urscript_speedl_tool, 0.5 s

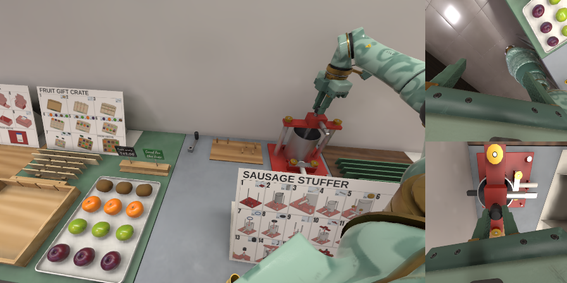R 393 348 541, -1 100 0, 11 0 -99, 23. L -511 284 -78, 0 100 1, 87 0 49, 110. Base. Camera 627, 0 69 72, 100 0 0

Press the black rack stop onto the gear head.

speedl(in_tool([0.001, 0.000, 0.010, 0.00, 0.00, 0.00]), a=5) # right
rq_move(255) # right
speedl(in_tool([0.000, 0.000, 0.000, 0.00, 0.00, 0.00]), a=5) # left
rq_move(0) # left
set_base([0.000, 0.000, 0.000])
